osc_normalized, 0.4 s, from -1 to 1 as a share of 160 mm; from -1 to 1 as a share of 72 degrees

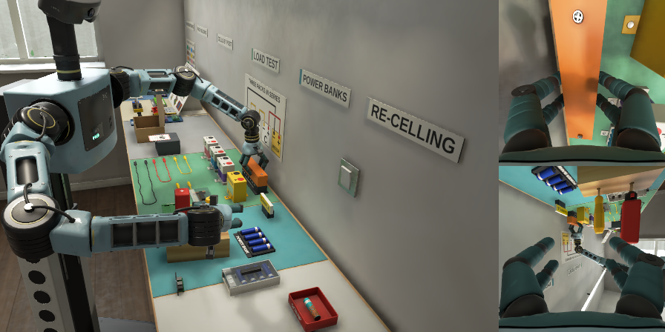R 494 -180 240, 0 91 -41, -100 0 0, 72, tips 19 -44 131, 19 44 131, -19 44 131, -19 -44 131. L 544 442 71, 9 5 -99, -91 -41 -10, 35, tips 19 25 130, 19 -27 131, -19 -27 131, -19 25 131. Base. Camera 626 -1009 762, -6 90 -42, 100 8 3

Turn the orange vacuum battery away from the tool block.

[-0.001, -0.002, 0.000, 0.000, 0.000, 0.000, -0.30, 0.000, 0.000, 0.000, 0.000, 0.000, 0.000, 0.000, 0.000, 0.000, 0.000, 0.000, 0.000, 0.002, -0.001, -0.004, -0.002, 0.001, 0.000, 0.18, 0.000, 0.185, 0.058, 0.000, -0.264, 0.109, 0.000, -0.263, 0.110, 0.000, 0.256, 0.104, 0.000, 0.000, 0.000]
